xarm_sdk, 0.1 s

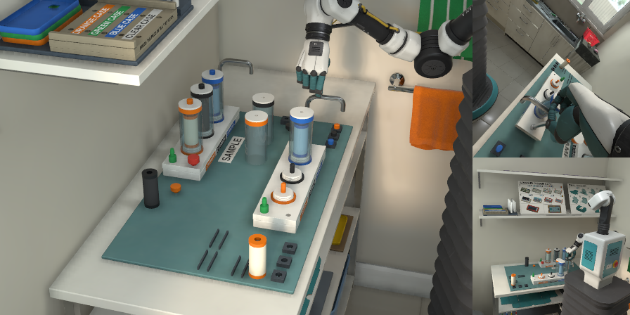R 446 -249 1014, 0 0 -100, 26 96 1, 0, tips 18 42 105, 19 51 107, 7 45 63, -10 43 56, -22 42 51. Base. Camera 735 1498 1889, -4 -86 -51, -100 5 -1
arm.set_servo_cartesian([446.2, -249.4, 1014.1, 179.7, 0.2, 164.8])
arm.set_gripper_position(0)
arm.move_thumb(17.7, 42.1, 105.3)
arm.move_index(19.5, 51.3, 106.5)
arm.move_middle(6.5, 45.1, 62.7)
arm.move_ring(-9.9, 42.9, 56.1)
arm.move_little(-22.0, 42.1, 51.3)
base.move(0.0, 0.0, 0.0)

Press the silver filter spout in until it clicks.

arm.set_servo_cartesian([446.7, -251.0, 1005.1, 180.0, 0.1, 165.7])
arm.move_thumb(23.6, 70.1, 79.6)
arm.move_index(26.4, 24.5, 80.8)
arm.move_middle(6.6, 44.9, 62.8)
arm.move_ring(-9.9, 42.5, 56.4)
arm.move_little(-21.6, 42.1, 51.4)
base.move(0.0, 0.1, 0.0)
